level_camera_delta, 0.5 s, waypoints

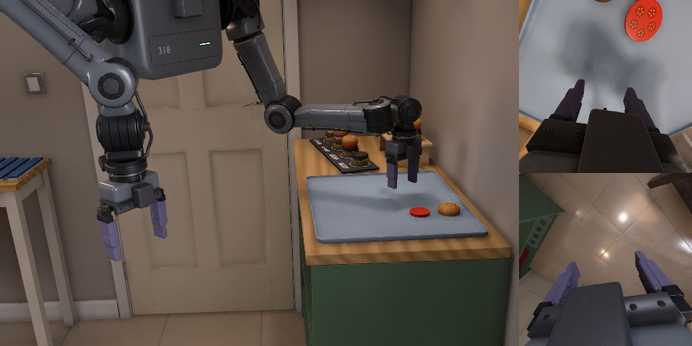R -243 415 865, 0 100 0, -64 0 -77, 94. L 378 538 1428, 0 100 1, -87 0 -50, 67. Base. Camera 1460, -2 33 95, 100 6 0

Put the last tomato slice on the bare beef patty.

R500500500 L521510392500500500500 B500500500
